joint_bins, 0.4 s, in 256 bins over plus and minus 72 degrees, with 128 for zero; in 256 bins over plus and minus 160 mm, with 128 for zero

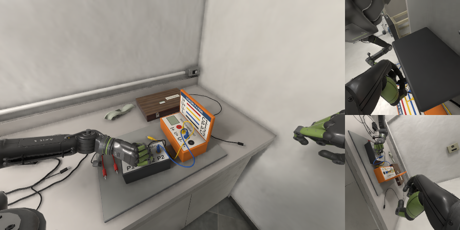R joints 47 46 2 132 -90 94 160, 384 -198 1191, 48 12 -87, 25 93 27, 14, tips 17 27 106, 17 68 108, 6 44 74, -10 40 66, -21 39 60. L joints 59 88 -87 120 -9 37 -9, 383 213 1002, 78 -54 -32, 57 82 1, 0, tips 15 -36 106, 19 -56 108, 7 -45 62, -10 -43 56, -22 -42 51. Torso joints 459. Base. Camera 100 29 1439, 74 26 -62, 33 -94 0

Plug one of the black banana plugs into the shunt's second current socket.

128 128 128 128 128 128 128 37 128 128 128 128 128 128 128 128 128 128 128 128 128 128 128 129 129 129 129 127 128 130 0 127 128 128 128 128 127 128 128 128 128 128 128 128 128 128 128 128 128 128
